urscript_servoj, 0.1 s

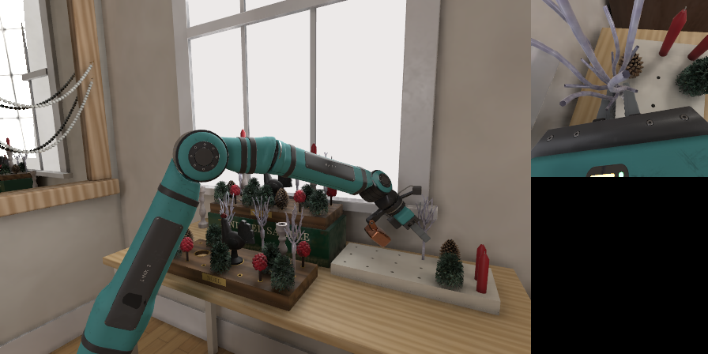R joints 31 22 85 -34 37 -130, 831 -553 115, 35 -60 -72, -87 -50 0, 14. Camera -162 -694 445, 78 60 -15, 61 -79 -2
servoj([0.5431, 0.3921, 1.4850, -0.5970, 0.6441, -2.2691])
rq_move(222)

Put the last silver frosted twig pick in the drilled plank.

servoj([0.5430, 0.3915, 1.4852, -0.5949, 0.6460, -2.2711])
rq_move(234)
